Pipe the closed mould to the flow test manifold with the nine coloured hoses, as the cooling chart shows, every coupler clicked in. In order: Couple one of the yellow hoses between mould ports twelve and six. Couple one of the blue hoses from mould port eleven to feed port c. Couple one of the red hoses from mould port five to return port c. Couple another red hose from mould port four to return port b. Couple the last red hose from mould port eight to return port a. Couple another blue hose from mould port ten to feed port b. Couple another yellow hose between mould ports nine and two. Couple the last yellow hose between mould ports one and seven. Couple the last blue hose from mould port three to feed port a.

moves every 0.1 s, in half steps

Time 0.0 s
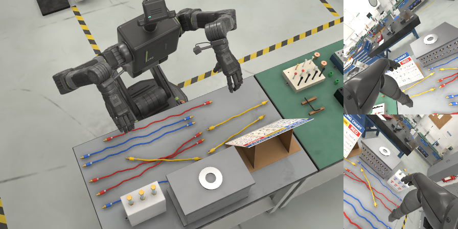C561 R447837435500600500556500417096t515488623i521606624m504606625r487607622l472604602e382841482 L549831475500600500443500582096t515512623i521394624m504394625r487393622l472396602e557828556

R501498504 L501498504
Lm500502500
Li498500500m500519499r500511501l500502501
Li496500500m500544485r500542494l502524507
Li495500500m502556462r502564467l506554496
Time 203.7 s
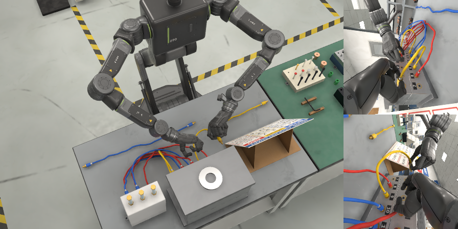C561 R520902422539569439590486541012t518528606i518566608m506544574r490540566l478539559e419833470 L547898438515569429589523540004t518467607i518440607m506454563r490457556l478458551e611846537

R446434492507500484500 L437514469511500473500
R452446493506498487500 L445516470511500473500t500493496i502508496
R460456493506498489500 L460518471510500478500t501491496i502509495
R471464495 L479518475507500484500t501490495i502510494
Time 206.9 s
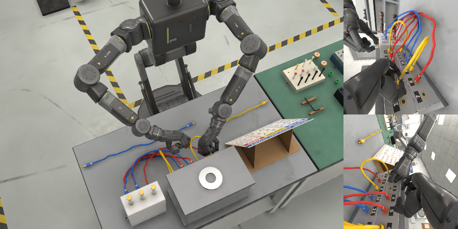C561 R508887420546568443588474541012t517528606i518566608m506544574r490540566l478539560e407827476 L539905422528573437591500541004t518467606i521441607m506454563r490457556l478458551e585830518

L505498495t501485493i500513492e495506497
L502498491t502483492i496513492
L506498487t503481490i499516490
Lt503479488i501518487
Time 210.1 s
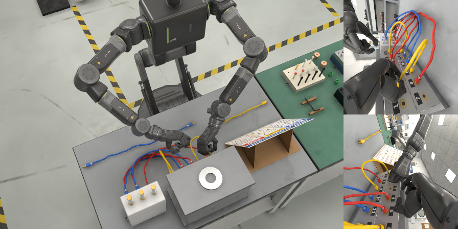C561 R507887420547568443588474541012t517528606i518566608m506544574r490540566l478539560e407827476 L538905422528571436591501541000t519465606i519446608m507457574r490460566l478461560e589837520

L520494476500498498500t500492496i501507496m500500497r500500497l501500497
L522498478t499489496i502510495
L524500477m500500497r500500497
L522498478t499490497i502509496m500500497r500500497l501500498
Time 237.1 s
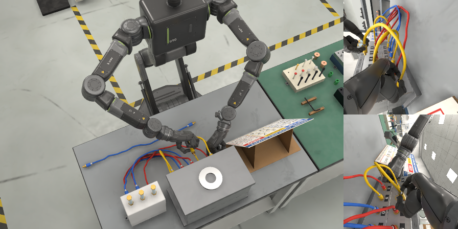C561 R519897424547568444588474541004t517533606i518559608m506545563r490543556l478542551e412841473 L550922427529571436591500542000t519465606i519447608m507456565r490459558l479460552e594845523

Lt499493497i501507496m500499498r500499499l500499499
Lt499494498i501507497m500499498r500499499l500499499
Lt500493497i502508496
Lt500492496r500499499
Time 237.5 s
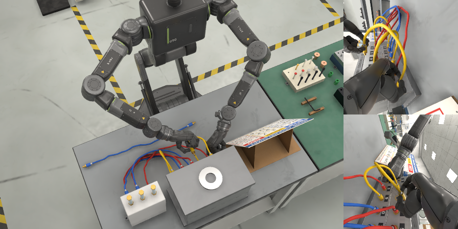C561 R519897424547568444588474541004t517533607i518559608m506545563r490543556l478542551e412841473 L549922427530571436591500542000t519465607i519447609m507455563r490459557l478459551e594845523

L500498502t500496497i501503497m500500502r500500501l500500501
L502498500t499503500i498495498m500501506r500501504l500501503
L500496502t498507501i497488499m500501510r500502508l501502507
L499492506t498508502i497487500m500501509r500501505
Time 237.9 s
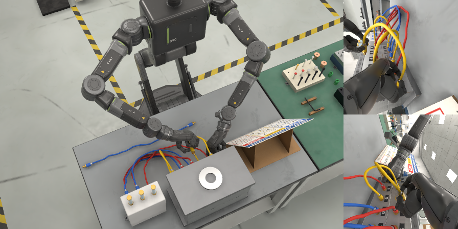C561 R519897425547568444588474541004t517533607i518559608m506545563r490543556l478542551e412841473 L550922427529571436591500542003t518467606i519442607m507456568r490460560l478460554e593845523

L499482514498500502500t499506501r500500503
L500470522497500505500t500502499i499497500r500500502l500500502
L507460529496500509500m500500501l500500502
R505496505t501506497i501493496 L519454535494500513500r500500502
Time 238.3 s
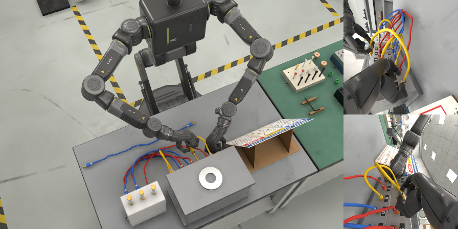C561 R519897425547568444588474541004t517533607i518559608m506545563r490543556l478542551e412841473 L549917430527571435591503541012t517472607i517433608m507457574r490460564l479461559e599844526

R516484509497500507500 L536452540491500518500r500500502
R532472516492500514500 L549454546490500522500
R549472523488500525500t501506497i501492496 L562458547490500524500
R560486529486500533500t501508496i502491495 L568462546490500522500
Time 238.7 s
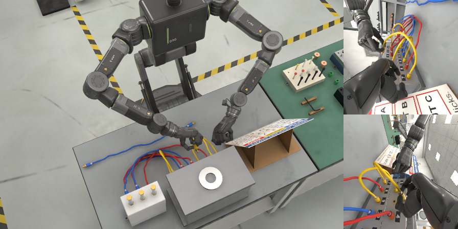C561 R524894427541569441589483542004t517533606i518559608m506545563r490543556l478542551e419830470 L558908439518570430589518541012t518472606i517434608m507457574r490460566l479461560e613847540

R565496531483500538500t501509495i502489494 L565468543493500516500
R560502529483502538500t501511495i502488493 L560470538
R547500524485502531500t502512494i503487492 L542474529
R536498518488502525500t502513493i503486491e601442518 L531482523
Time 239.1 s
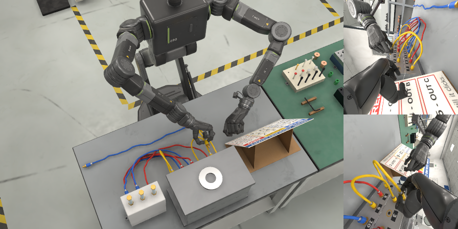C561 R535894432524570433590509542004t517533606i518559608m506545563r490543556l478542551e446806470 L569903446513568428588526540012t518472606i517434608m507457574r490460566l479461560e621846552

R529500515492500520500t502511494i503488493e570472513 L521486516
R530504517492500520500t500507497i501492496e565482512 L521486514500500500500
R540506517490500522500t500505498i499493496e581484517 L523484516
R548510519487500527500i498493496e594488523 L528484521
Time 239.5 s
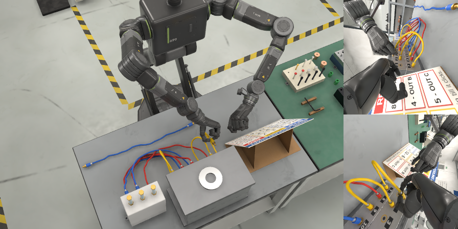C561 R541895434514568428588525540003t517534606i519559608m506545563r490543556l478542551e461801473 L574900449513568428588526540012t518472606i517434608m507457574r490460566l479461560e624842556

R543522514485500531500t502505498e593502521 L531484523
R529536503486500533500e582518515 L530484521
R511540492489500527500e553532502 L523488516
R497536486493500518500e523536492 L518492511
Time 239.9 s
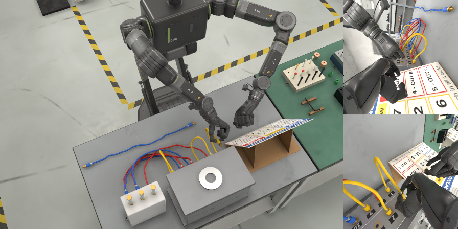C561 R548901435500562422580547537004t518533606i518559608m506545563r490543556l478542551e476803477 L580898453513568428588526540012t518472606i517434608m507457574r490460566l479461560e626839561

R490522490t501507497i502491495e499530486 L509496506
R491508496t500505497i501493496e497514493
Re500504498
hold
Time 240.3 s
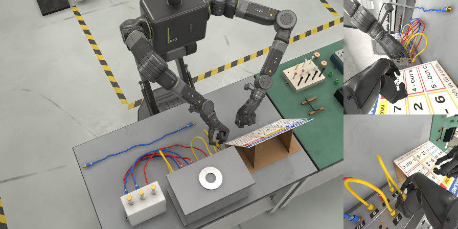C561 R547904433498561421579550536004t518533606i518559608m506545563r490543556l478542551e476807475 L582897454513568428588526540012t518472606i517434608m507457574r490460566l479461560e627838562

Rt500505498
hold
hold
R494500499 L496498499
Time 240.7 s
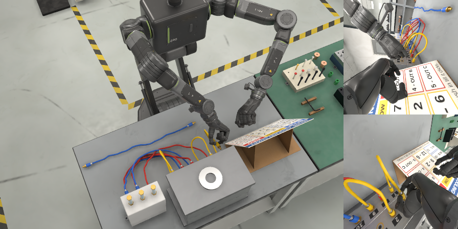C561 R547904433498561421579550536004t517533606i518559608m506545563r490543556l478542551e476807475 L582897454513568428588526540012t518472606i517434608m507457574r490460566l479461560e627838562

L494498499
hold
R496498501
L496496501
hold
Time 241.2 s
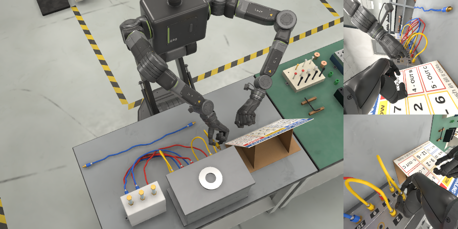C561 R547904433498561421579550536004t517533606i518559608m506545563r490543556l478542551e476807475 L582897453513568428588526540012t518472606i517434608m507457574r490460566l479461560e627838561

R498498500500500502500
R499500492503502504500e511504502
R505502483507502505500e517508503
R506504479509502504500e512516498
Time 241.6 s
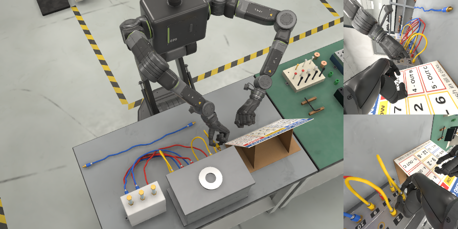C561 R547905431496563422578551537004t517533606i518559608m506545563r490543556l478542551e477807475 L581897453513568428588526540012t518472606i517434608m507457574r490460566l479461560e627838561

R508502478509502502500 L498498500
R505500483
R502498487
R502496489e488522488
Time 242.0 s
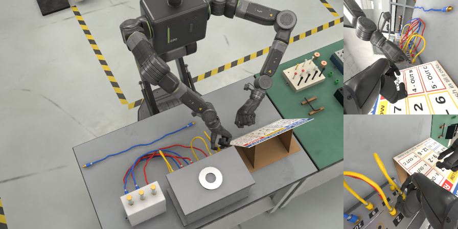C561 R549906428494566425578550538004t517533606i518559608m506545563r490543556l478542551e478811474 L581897453513568428588526540012t518472606i517434608m507457574r490460566l479461560e627838561

R502498491
hold
hold
Rt501506497i502492495
